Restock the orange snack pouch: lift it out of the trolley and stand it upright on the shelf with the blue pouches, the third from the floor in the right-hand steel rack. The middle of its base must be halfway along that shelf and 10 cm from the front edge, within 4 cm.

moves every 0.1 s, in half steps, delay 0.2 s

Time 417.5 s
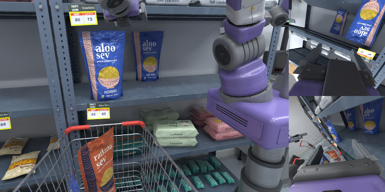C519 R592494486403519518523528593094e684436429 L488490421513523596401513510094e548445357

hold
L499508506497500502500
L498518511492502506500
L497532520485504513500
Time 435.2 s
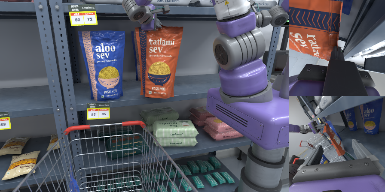C519 R592494486404519518523528593094e684436429 L519492485545521587505402521001e539438390

L552504566525504494500
L548504569518502495500e505510580
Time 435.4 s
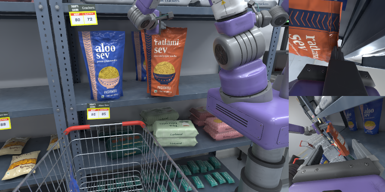C519 R592494486404519519523528593094e684436429 L525493492547510587503400510001e538438399

L544504567509502496500
L541502564504500499500
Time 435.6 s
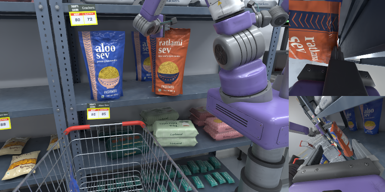C519 R592494486404519519523528593094e684436429 L530494499549502587501400501001e537439408

L534502559
L530502550502500499500
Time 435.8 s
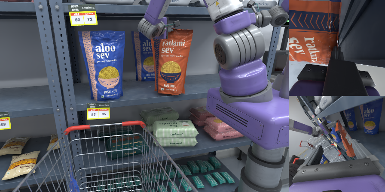C519 R592494486403519519523528593094e684436429 L535495507550499587500400499001e538440416

L526502543
L522500538
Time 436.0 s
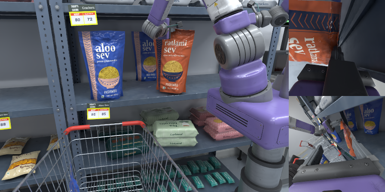C519 R592494486403519519523528593094e684436429 L539495513549499587500400499001e539440420

L519500531
L516500523
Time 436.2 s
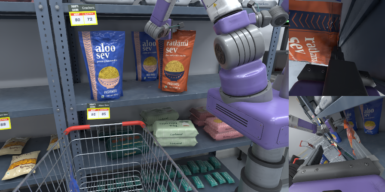C519 R592494486403519518523528593094e684436429 L541495518550499587500400498001e540441424

L512502516
L506506513
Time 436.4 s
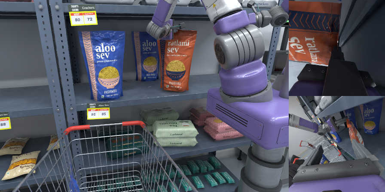C519 R592494486403519518523528593094e684436429 L543496521550498587500400498001e541442426

L502514506498500501500
L500522500496500501500
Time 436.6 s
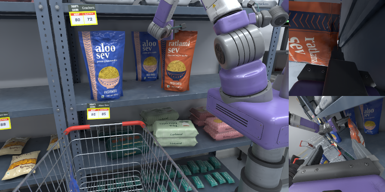C519 R592494486403519518523528593094e684436429 L544496523549498587500400498001e542442428

L499526498496500501500
L500528500496500501500
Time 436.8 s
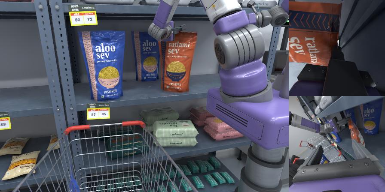C519 R592494486403519518523528593094e684436429 L544498524549500587500400499001e542443429

L501524502496500501500
L500518500
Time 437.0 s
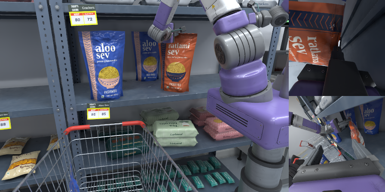C519 R592494486403519518523528593094e684436429 L544501523549501587500400501002e542444430

L499510498498500501500
hold
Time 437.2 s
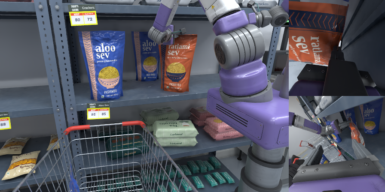C519 R592494486403519518523528593094e684436429 L545503524549502587501400502002e542444432

hold
hold
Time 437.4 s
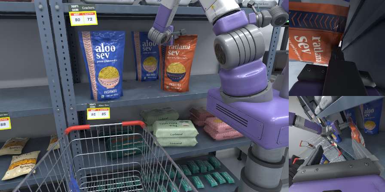C519 R592494486403519518523528593094e684436429 L544504523549502587501400502001e541445432

hold
hold
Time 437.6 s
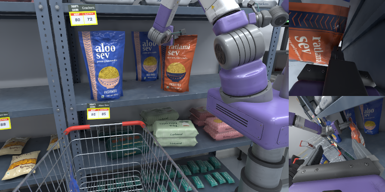C519 R592494486403519518523528593094e684436429 L544504523549503587501400502001e542445432

hold
hold
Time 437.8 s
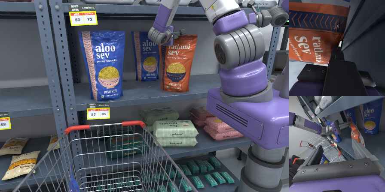C519 R592494486403519518523528593094e684436429 L544504523549503587501400503001e542445432

hold
L500500500498500501534
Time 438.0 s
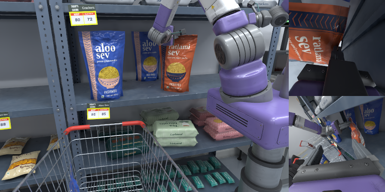C519 R592494486403519518523528593094e684436429 L544504523549503587501400503001e542445432

L498502497498500501538
L495502489
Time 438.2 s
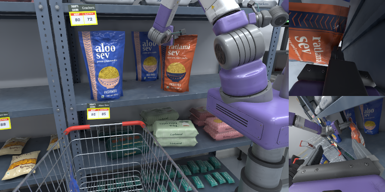C519 R592494486403519518523528593094e684436429 L544504523549503587501400503001e542445432

L490500483496498501540
L483498468494498502538
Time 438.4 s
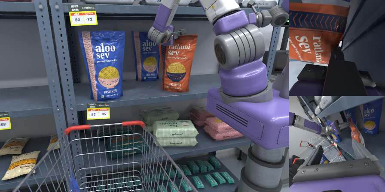C519 R592494486403519518523528593094e684436429 L544504523549503587501400503001e542444432

L476496456492500503540
L468496444485500506536
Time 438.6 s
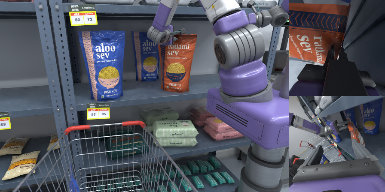C519 R592494486403519518523528593094e684436429 L543504520549505587502400505025e541444430

L463494438477500506540
L463492433474500508533
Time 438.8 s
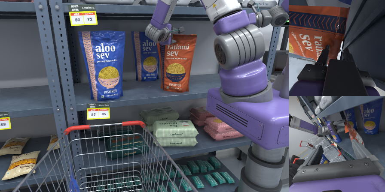C519 R592494486403519518523528593094e684436429 L540504515549509587503400509054e540442426

L464494432473500510500
L466494438476500507500
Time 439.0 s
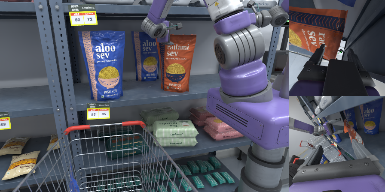C519 R592494486403519518523528593094e684436429 L536503508548518586506402518083e540440417

L469496449479500508500
L478496462485502506500
